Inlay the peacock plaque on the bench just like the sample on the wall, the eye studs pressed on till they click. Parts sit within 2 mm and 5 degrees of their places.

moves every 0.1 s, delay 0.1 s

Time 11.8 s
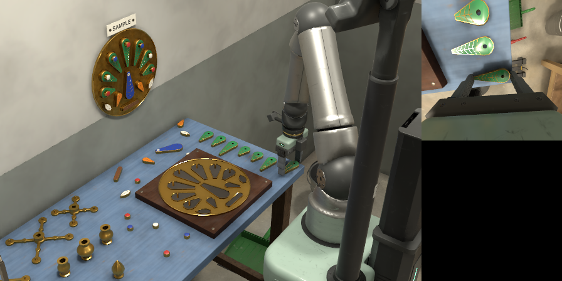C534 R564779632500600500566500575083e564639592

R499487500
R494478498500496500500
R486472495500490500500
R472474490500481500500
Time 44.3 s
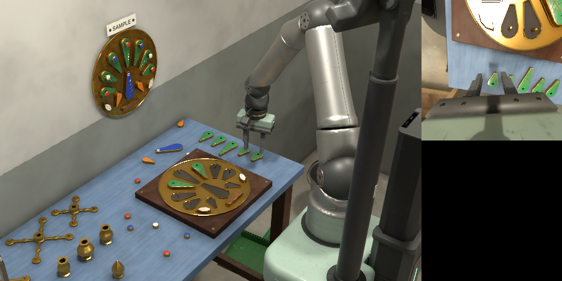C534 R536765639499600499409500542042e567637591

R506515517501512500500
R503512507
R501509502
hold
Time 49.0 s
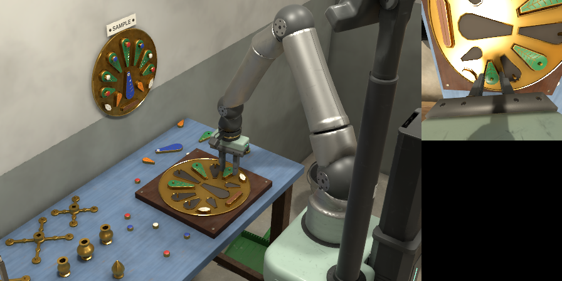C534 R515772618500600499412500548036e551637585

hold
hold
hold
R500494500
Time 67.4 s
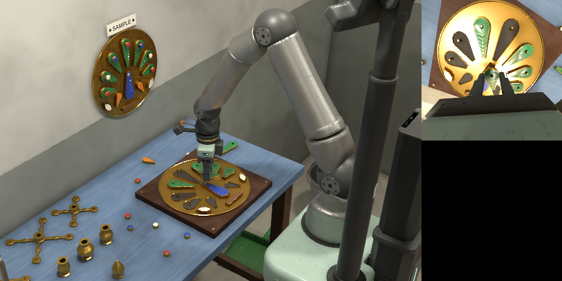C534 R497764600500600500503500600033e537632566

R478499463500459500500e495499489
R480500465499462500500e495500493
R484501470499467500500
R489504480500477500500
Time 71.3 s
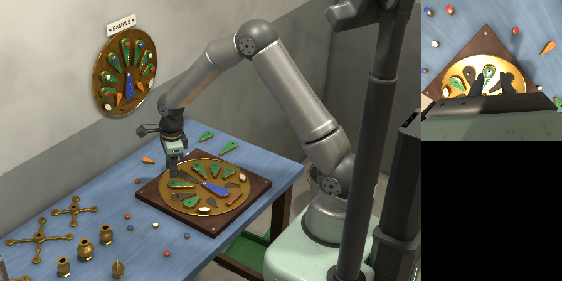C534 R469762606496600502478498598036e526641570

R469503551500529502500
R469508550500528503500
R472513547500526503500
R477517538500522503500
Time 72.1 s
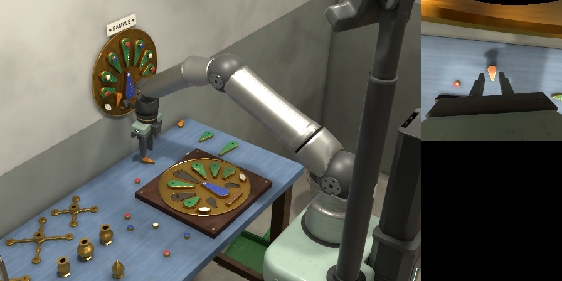C534 R448771642493600504547500588032e511670585

hold
hold
hold
R500504500
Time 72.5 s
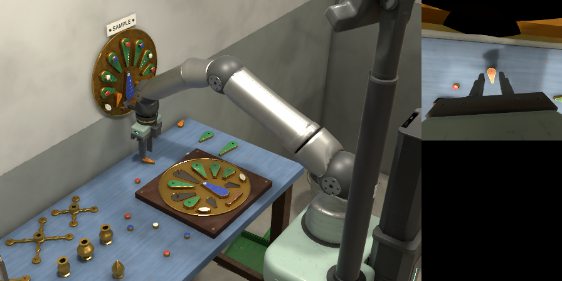C534 R448772642493600504547500588032e510671585

R499509500500501500500
R499512500
R500512500
R500509500
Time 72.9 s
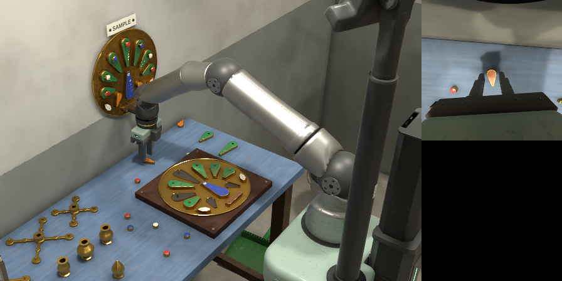C534 R448776642493600504547500588032e510673585

R500506500
R500503500
R500502500500500500468
hold
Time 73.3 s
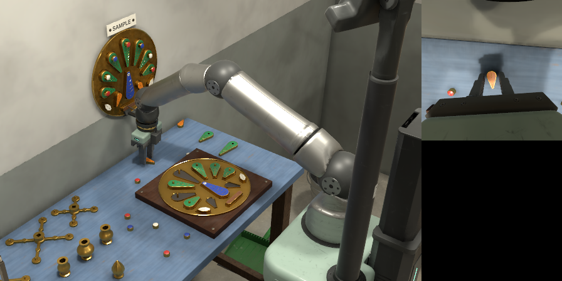C534 R448778642493600504547500588027e509675586

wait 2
R500499500
R500494500
R501487499
R505478497500499500500
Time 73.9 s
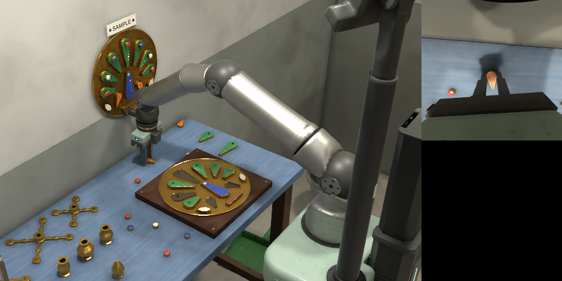C534 R448778642493600504547500588021e509674586

R512473493500498500500
R526474485500496500500
R539480477500495500500
R548488472499494500500
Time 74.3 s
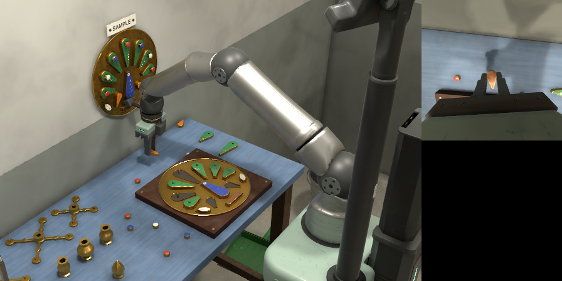C534 R454767638492600504544500590021e515662582

R553496469499493499500
R555500467500493499500
R555500467500493499500
R556500468499493499500
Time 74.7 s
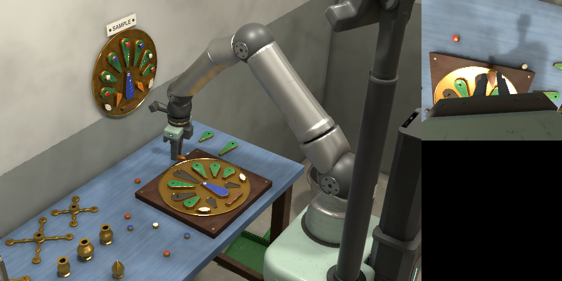C534 R476764625492600504535500594021e528644576

R555500468499493500500
R554502469499493500500
R551505470500493499500
R541509476500494499500
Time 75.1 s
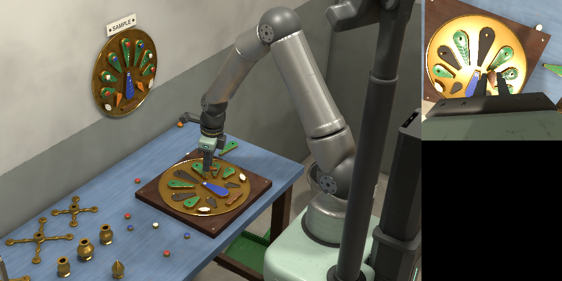C534 R501765611491600502525500597021e542632571

R530511482499496500500
R516510490
R506507496
R501504499
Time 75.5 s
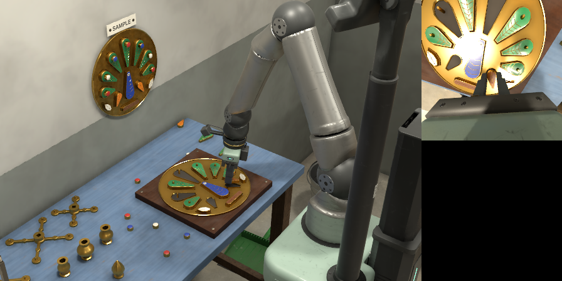C534 R515769602491600501519500598021e548630571

hold
R500500501
hold
hold
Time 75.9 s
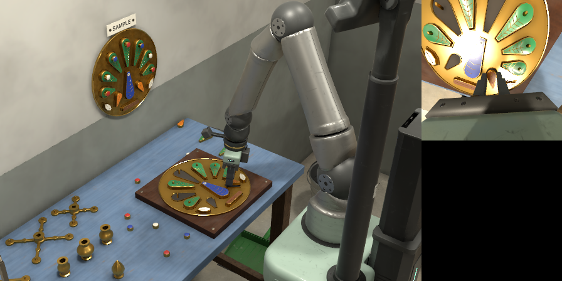C534 R515770602491600501519500598021e548630572

hold
R500500500501500500500
R500502500
R500504500501500500500
R500504500
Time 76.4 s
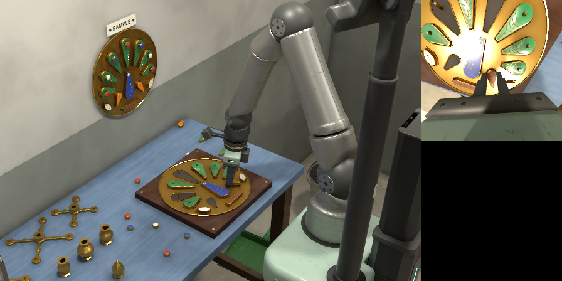C534 R515770602491600502519500598021e547631572

R500504500
R500503500
R500502500500500501510
R500501500500500501506
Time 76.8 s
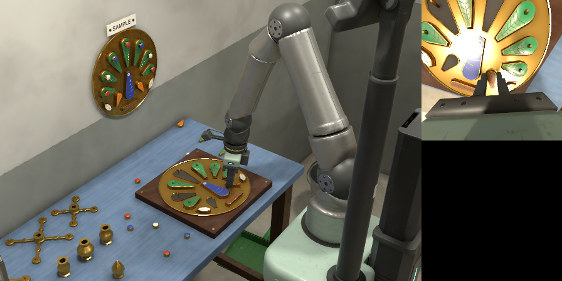C534 R515772602491600503519499598021e546631573

hold
hold
hold
hold
R500495500
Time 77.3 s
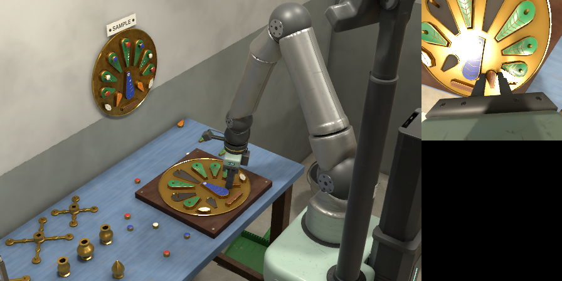C534 R515772602491600503519499598027e547632574

R500488501500501500500
R498483509500507499500
R496482520499514499500
R493488534497524500500
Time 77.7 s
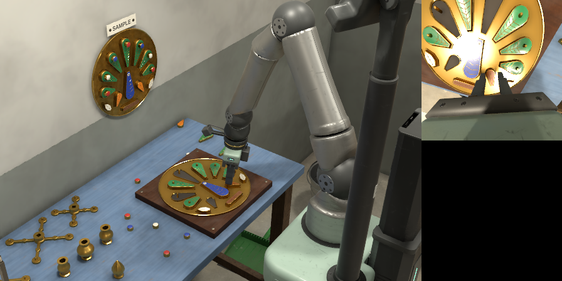C534 R515768604491600503523499597027e548629570

R491495545497534500507e483512510
R488499552497539499500
R487499554497541499506
R489500557497542499500
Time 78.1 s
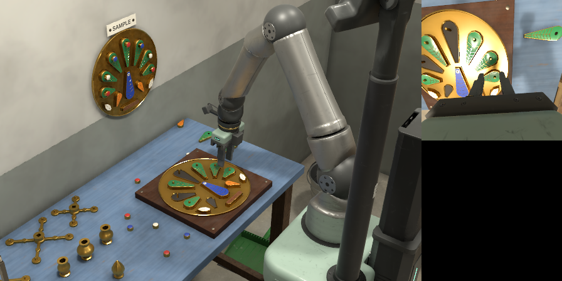C534 R510764622493600502565503576034e542634574

R489501556497542499504
R488501556498542499500
R488500556499542499500
R488500556499542498500
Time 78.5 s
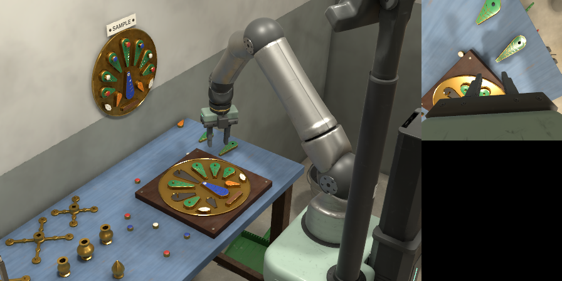C534 R506764647496600501598504520044e531646583

R488501555499542498500
R489506551499539499500
R491510543500533499500
R494513530501522500500
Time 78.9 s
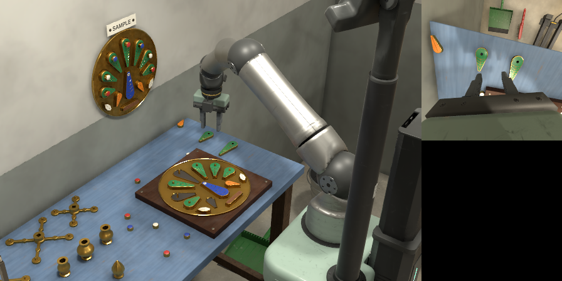C534 R500765671499600499591500459044e523665594

R497515517501512500500
R499513508501506500500
R499509503
R500504500
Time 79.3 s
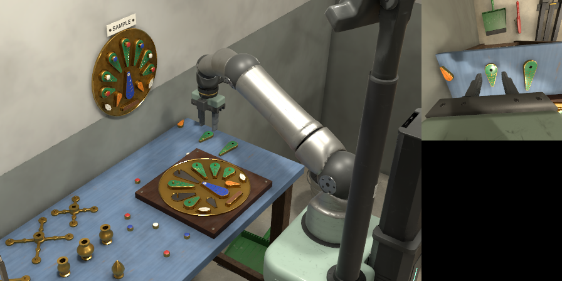C534 R499771680500600500579500439044e522677600

hold
hold
hold
R500505500
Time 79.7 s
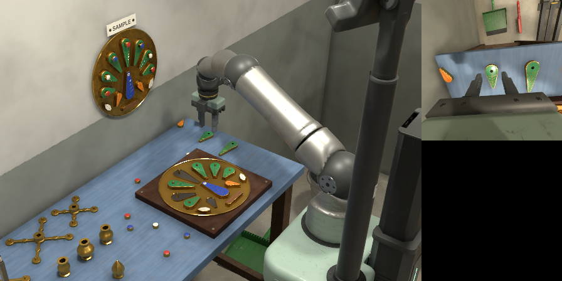C534 R499772680500600500579500438044e522677600

R500509500
R500512501
R500512501
R500510500
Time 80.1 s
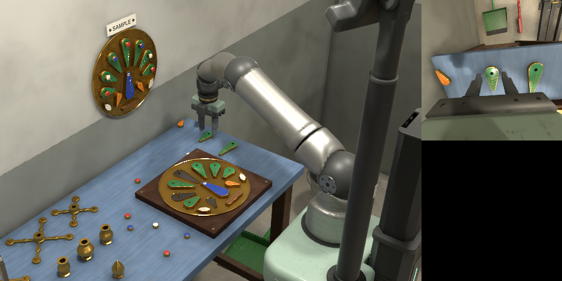C534 R499776680500600500579500438044e521679601

R500506500
hold
R500501500499499500460
R500500500499499500460
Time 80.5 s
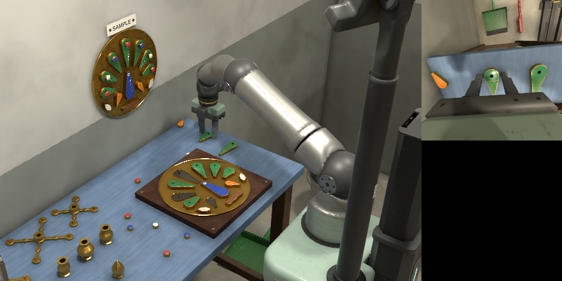C534 R499779680500600500579500439044e521681602

R500500500500500500460
hold
R499499500
R499494500
R500487499
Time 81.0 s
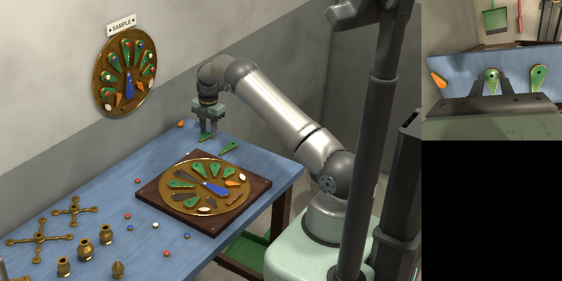C534 R498779680500600500579500439033e521681602

R499478495500496500500
R497472488500490500500
R494473474500480500500
R491479461500470500500
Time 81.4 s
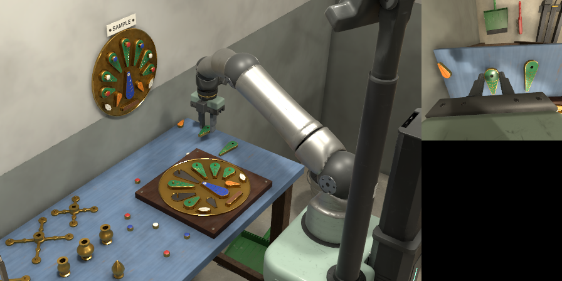C534 R498770678500600500583500445033e522674599

R488488451500462500500
R488496446499458499500
R488499445499457499500
R487500445500457500500
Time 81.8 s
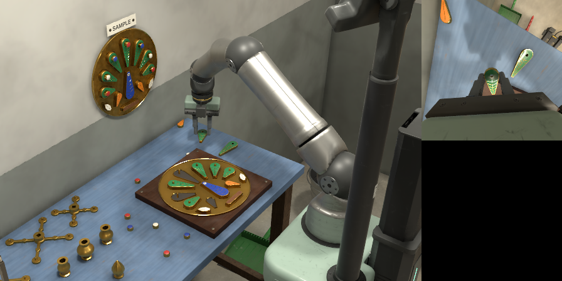C534 R493764658500600500600500497033e522657587

R487499445500457500500e504476475
R487499445499457500500
R487500445499457499500
R488500446500457499500
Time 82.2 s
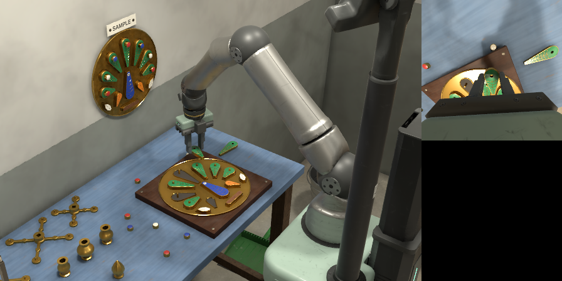C534 R487764633500600500580500560033e524646576

R487500445499457500500
R487499445499457500500
R487500447500458500500
R488501449500461500500
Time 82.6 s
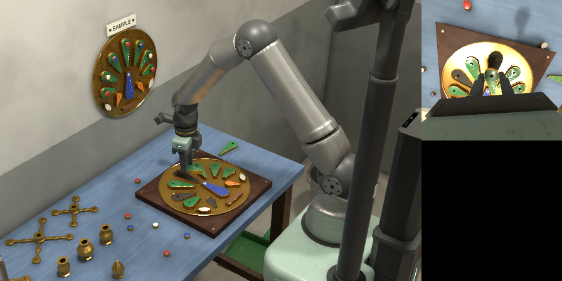C534 R482764609500600500526500597033e527639568

R491503459499468500500
R493505471499476500500
R496506483500487500500
R498505493500496500500
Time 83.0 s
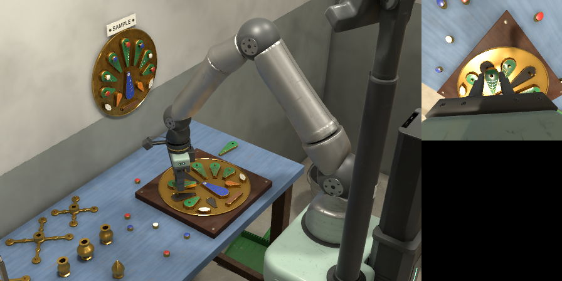C534 R477766590500600500476500597033e527637563

hold
hold
R500500500500500500500
R500500500
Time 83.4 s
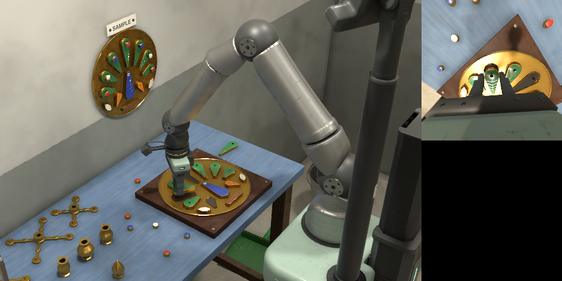C534 R477767589500600500472500596033e526638563

hold
R500501500501500500500
R500503500
R500504500501499501500
R500505500
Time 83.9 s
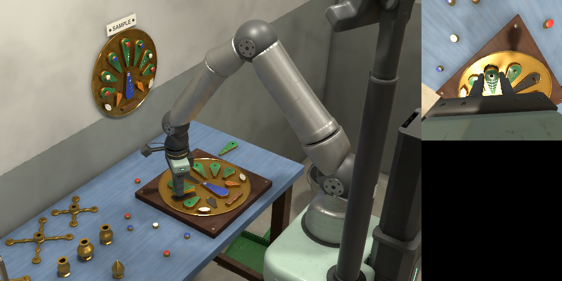C534 R477768589500600501472499596033e526638563

R500505500500500500500
R500505500
R500505500
R500505500
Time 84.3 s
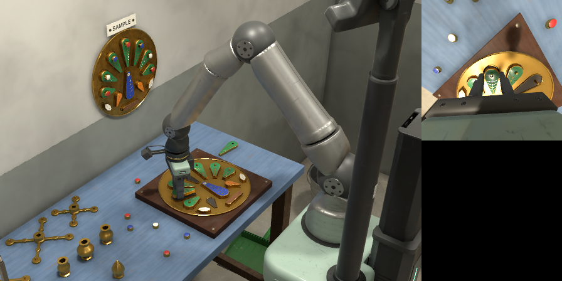C534 R477770589500600501471499596033e525639563

R500504500
R500504500500500500510
R500502500500500500505
hold
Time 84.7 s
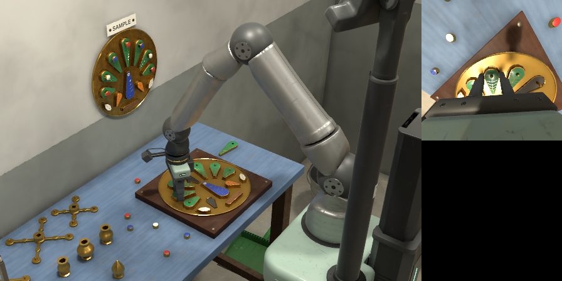C534 R477773589500600501471499596043e524640564

hold
hold
hold
R500495500
R500488501500501500500
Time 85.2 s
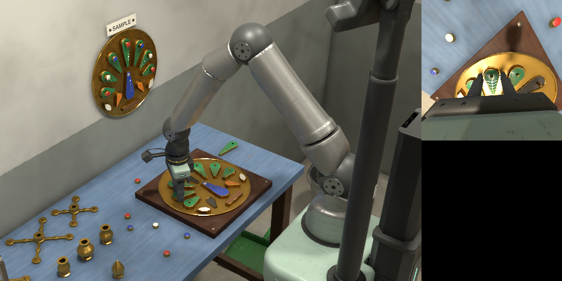C534 R477773589500600501471499596038e524640564

R503483504500505500500
R506482510500510500500
R512487522500520500500
R518494533500530500500
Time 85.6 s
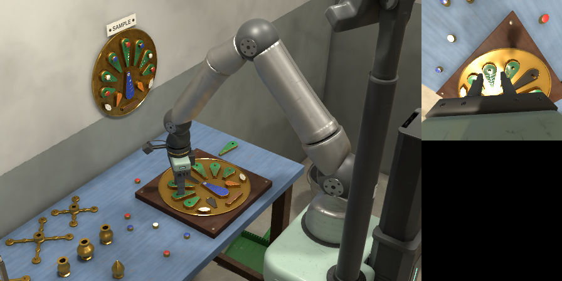C534 R478766591499600501479499598038e528637562

R522498540500538500500
R524500543499542501504
R525500546499543501500
R526500546500543500500
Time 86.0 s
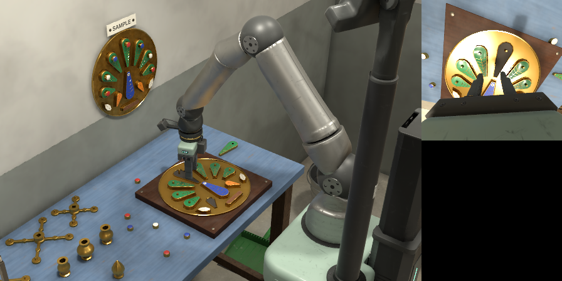C534 R487764607499600501533500594042e530637567

R526500545500543500500
R525500546500543500500
R525501546500543500500e494513514
R525500545500543500500e493514515
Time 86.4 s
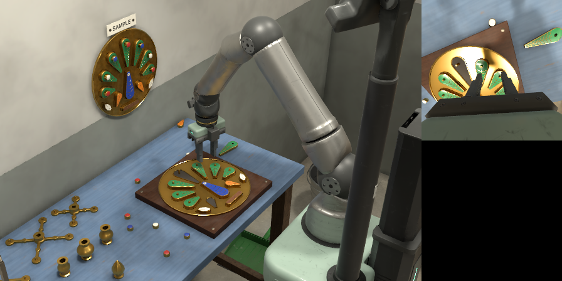C534 R499764628499600500585500553042e530640573

R525500545500543500500
R526501545500543500500
R525505544500542500500
R524510542500540500500
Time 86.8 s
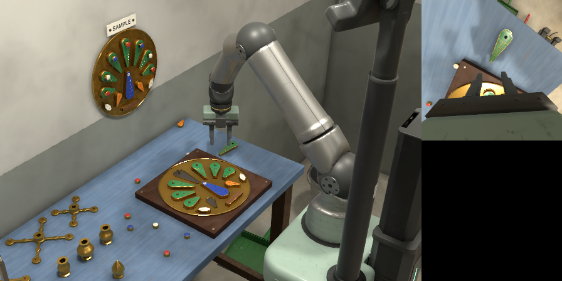C534 R510764648500600500599500489042e528647581

R519514534500533500500
R513515525500523500500
R507512514501513500500
R503509505501505500500
